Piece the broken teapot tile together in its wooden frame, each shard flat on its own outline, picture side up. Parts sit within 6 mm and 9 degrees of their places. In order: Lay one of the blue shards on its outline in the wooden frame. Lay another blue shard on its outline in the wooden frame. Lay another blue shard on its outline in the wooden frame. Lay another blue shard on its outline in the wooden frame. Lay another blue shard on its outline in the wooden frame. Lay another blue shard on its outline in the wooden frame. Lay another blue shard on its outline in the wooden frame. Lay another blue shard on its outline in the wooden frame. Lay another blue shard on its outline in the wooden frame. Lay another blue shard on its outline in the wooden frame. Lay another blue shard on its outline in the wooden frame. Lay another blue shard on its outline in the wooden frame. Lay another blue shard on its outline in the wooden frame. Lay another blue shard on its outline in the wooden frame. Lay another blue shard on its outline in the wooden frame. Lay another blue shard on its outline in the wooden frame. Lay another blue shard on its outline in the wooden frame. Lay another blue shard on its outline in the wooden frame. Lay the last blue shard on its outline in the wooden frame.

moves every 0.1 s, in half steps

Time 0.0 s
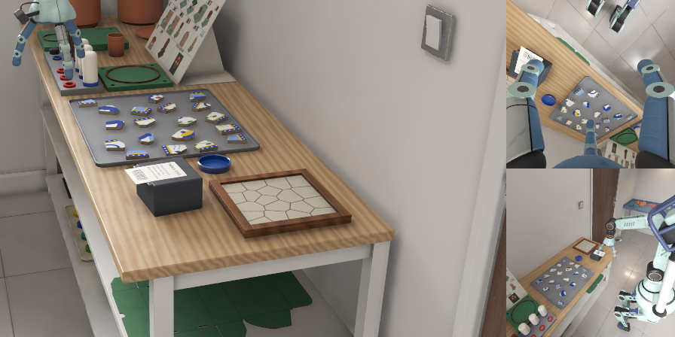C524 R401626661500600500448500585142t500418647i571541647m429541647e327546617

hold
B500500502
B501499507
B503498515
B505497523
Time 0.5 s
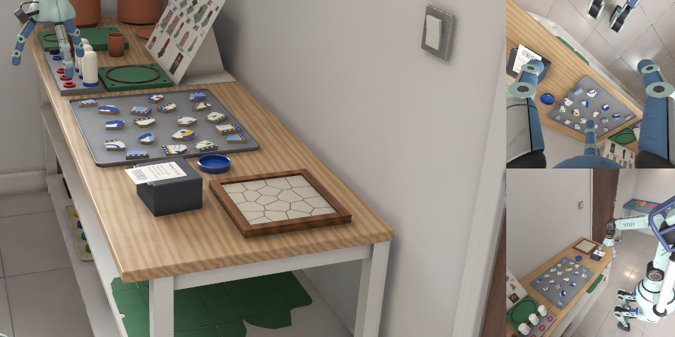C524 R400626662500600500447500585142t500418647i571541647m429541647e328546617

B506496531
B507496537
B509495544
B510494550
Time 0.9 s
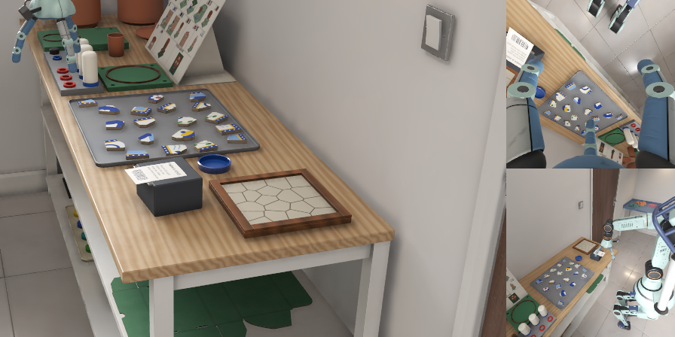C524 R398626671500600500437500578142t500418647i571541647m429541647e331546617

B511494556
B512494561
B513493566
B514492571
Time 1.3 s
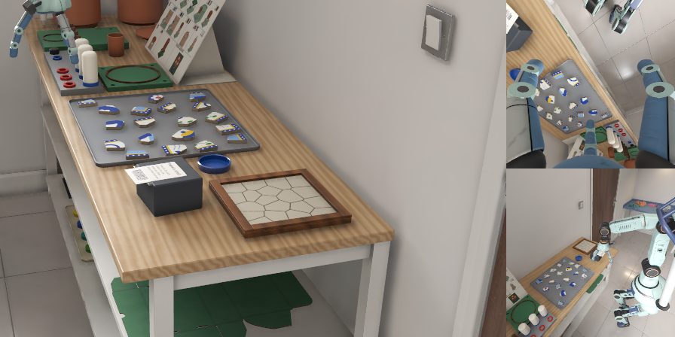C524 R393626684500600500424500565142t500418647i571541647m429541647e337546619

B514491575
B515491577
B516492579
B516492581
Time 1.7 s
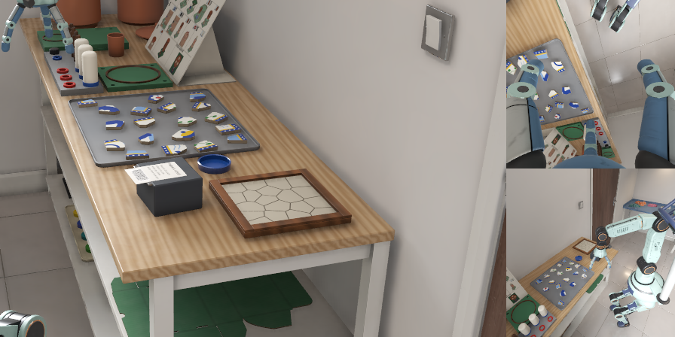C524 R383626698500600500411500545142t500418647i571541647m429541647e344546622

B516491582
B516491582
B516491583
B516491581
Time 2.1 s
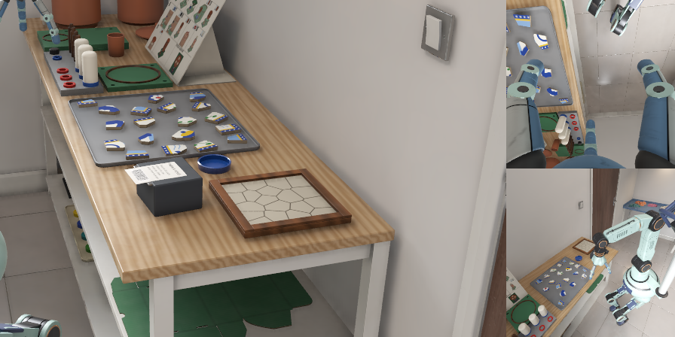C524 R369626710500600500402500521142t500418647i571541647m429541647e350546626

B516491580
B516492578
B515492574
B513493569
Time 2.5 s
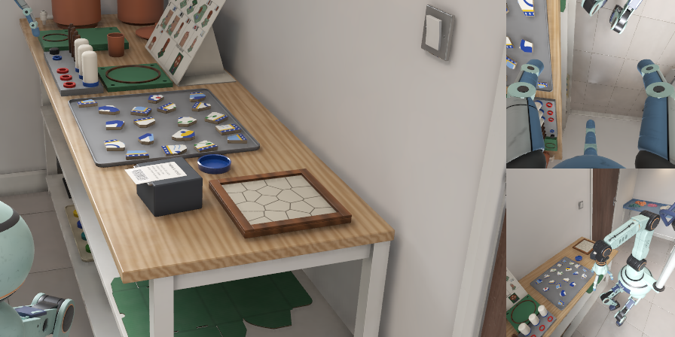C524 R353626719500600500400500498142t500418647i571541647m429541647e355546633

B513493566
B512493561
B511493556
B509494549
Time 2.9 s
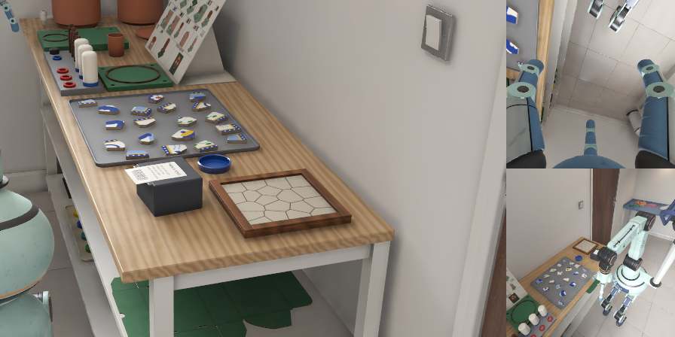C524 R339626722500600500402500479142t500418647i571541647m429541647e357546638

B508495543
B507496537
B506497530
B504498522
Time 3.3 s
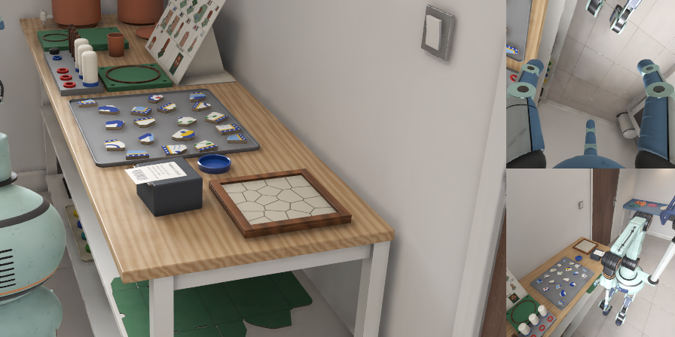C524 R331626723500600500405500467142t500418647i571541647m429541647e358546642

B503498515
B502499507
hold
hold
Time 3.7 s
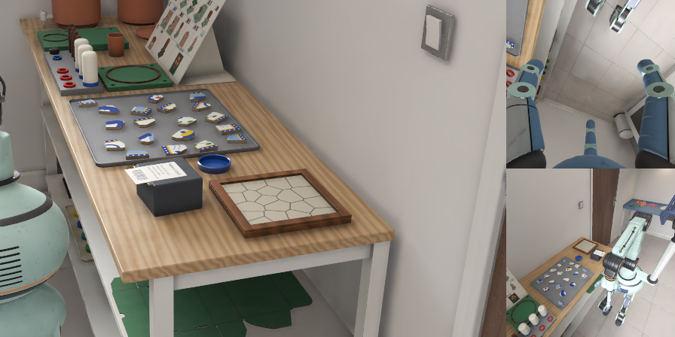C524 R329626723500600500406500465142t500418647i571541647m429541647e358546643

hold
hold
hold
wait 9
R502500500500502500500t500501500i499500500m501500500
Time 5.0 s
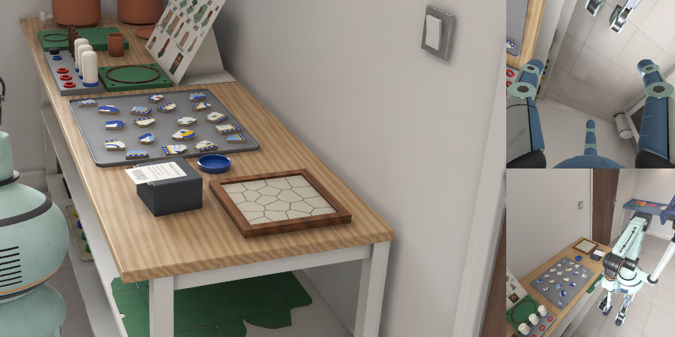C524 R328626723500600500406500465142t500418647i571541647m429541647e358546643

R512500500500508500500t500512500i490494500m510494500
R527500497500516500500
R547500496498530498500t500511499i491495499m509495499
R568502493498546498500t500507499i491495499m509495499
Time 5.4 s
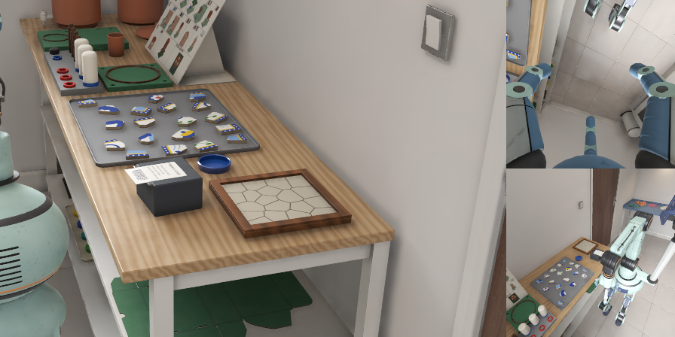C524 R334626723500600499403500478124t500430647i561535647m439535647e358545641

R590502492498560498500t500506500i490495500m510495500
R606500492497570496500t500505500i490494500m510494500
R610502491497572496500t500506500i489494500m511494500
R612504491497574494500t500507500i490494500m510494500
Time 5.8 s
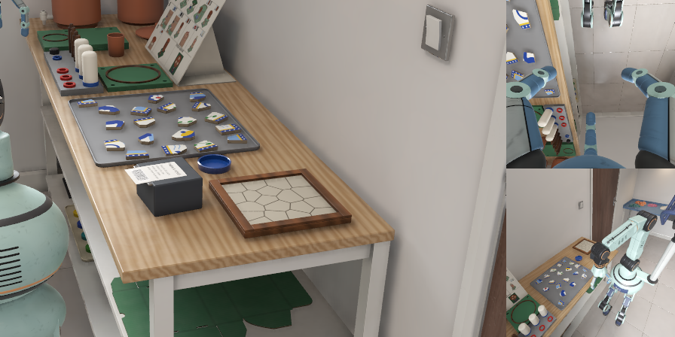C524 R356626721501600497404501527102t500437647i549529647m451529647e355545637

R612504491497574494500t500508500i490494500m510494500
R612506491497574492500t500508500i490494497m510494497
R610508493499572492500t500508500i490494493m510494493
R614510491499574492500t500509500i493496494m507496494
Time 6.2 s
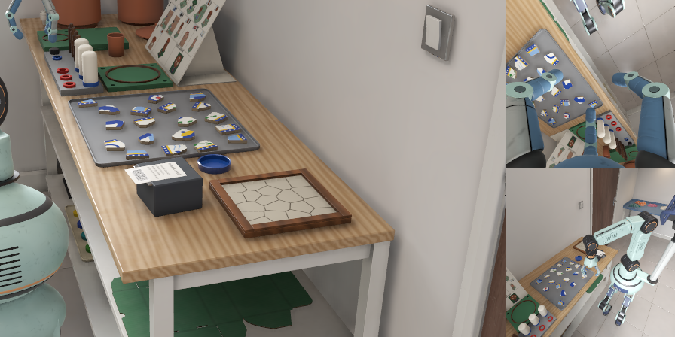C524 R378627719502600495428505569080t500446646i538522645m461522645e352546641

R614510491499574490500t500509500i495497494m505497494
R610512493499572490500t500512494
R612518493499574490500t500508495i499499499m501499499
R614522493499574490500t500507500i492495497m508495497
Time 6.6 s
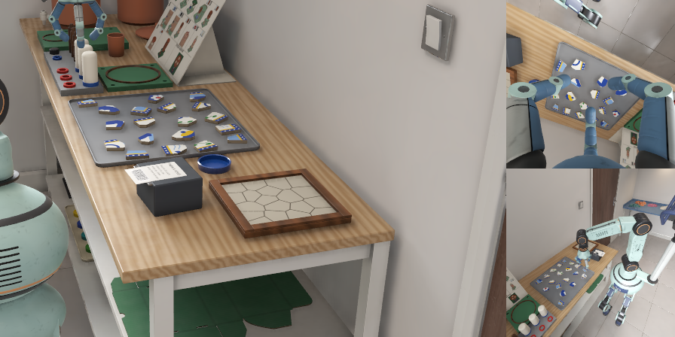C524 R406630717504600492483508598059t500460642i532518638m468518638e355547651

R612526493499572490500t500500501i501500500m499500500
R612532493500572488500t500504497i499499500m501499500
R608538492500570488500t500509495i494496498m507496498
R608546492502570488500t500501496i502502500m498502500
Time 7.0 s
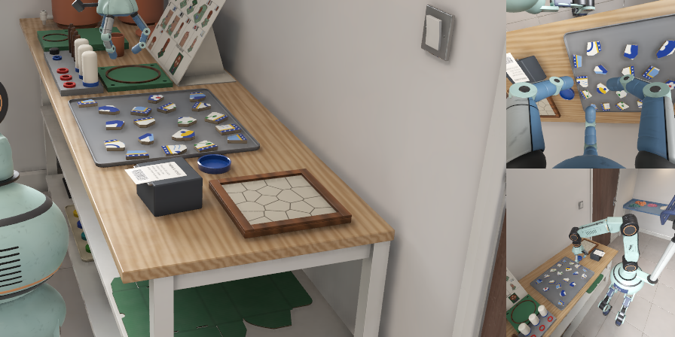C524 R427636715506599489531508595054t500463642i530517638m470517638e367550662

R606556494502568488500t500498498
R604564494502566488500
R598572495502562488500
R594582494504560488500
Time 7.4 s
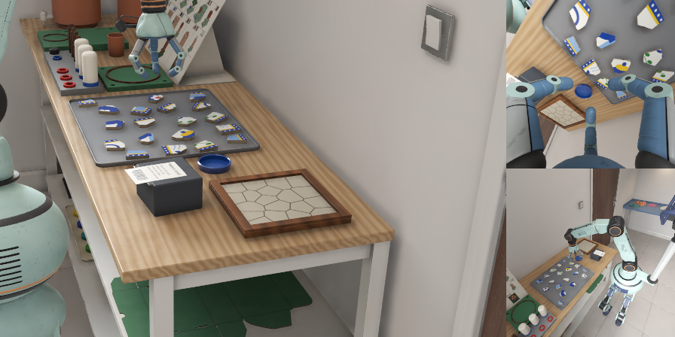C524 R452650713507599487577503564057t500463639i531518638m469518638e382556672

R590592494504556488500
R583598495502552488500
R575602496502548488500
R567602499503542490500
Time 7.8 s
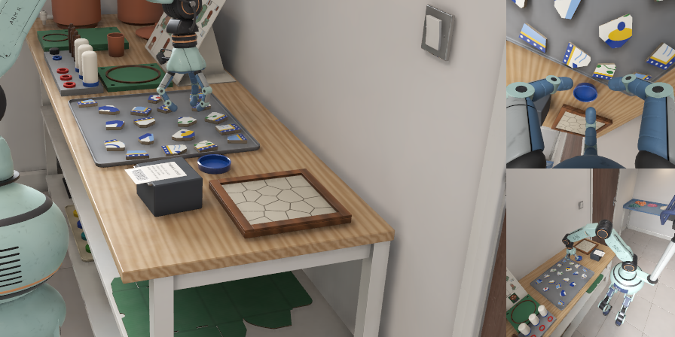C524 R470671711509598485596496528058t500463639i531519638m468519638e400567680

R553590499503532492500
R538572499501524492500
R524550499501516494500
R514530500503508496500
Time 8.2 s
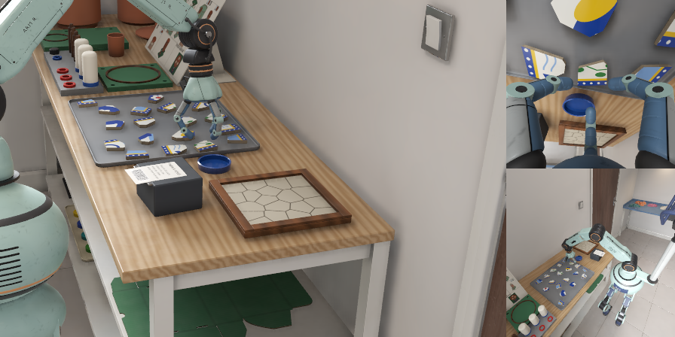C524 R479687710510598484599491508058t500463639i532519638m468519638e410576684

R506514501502504498500
hold
hold
R500500500
R500502498
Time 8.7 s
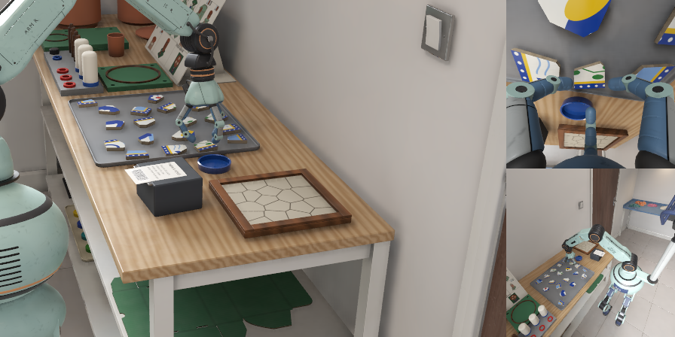C524 R480689710510598484599491506058t500463639i532519638m468519638e411577684

R501510494500498500500
R501518492500496500500
R501518494
R500512498
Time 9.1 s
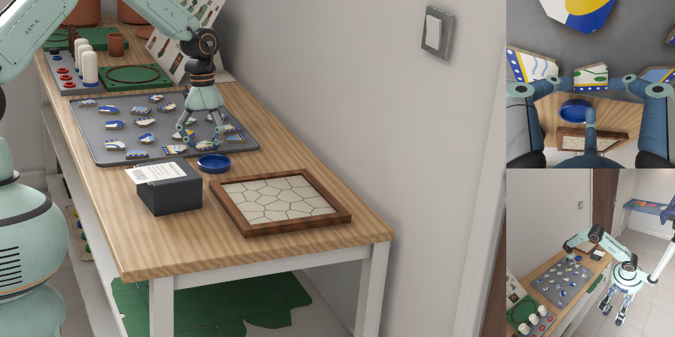C524 R480692709511598485599491508058t500463639i532519638m468519638e412578685

R500508500
hold
R500502500
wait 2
Rt500503498i495497495m505497495
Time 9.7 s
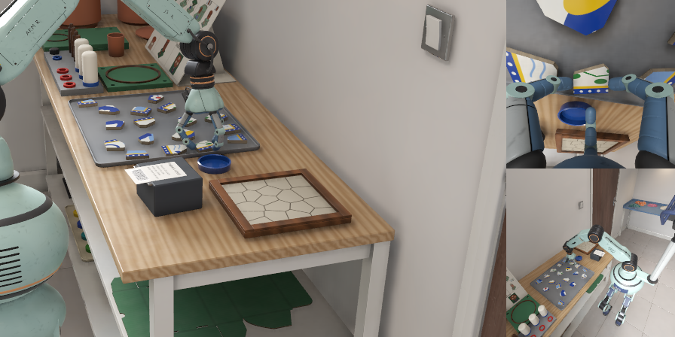C524 R480693709511598485599491508058t500463639i532519638m468519638e412579685

Rt500508496i498499500m502499500
Rt500505497i496497499m504497499
Rt500498500i501500500m503498497
Ri501500499m507496496
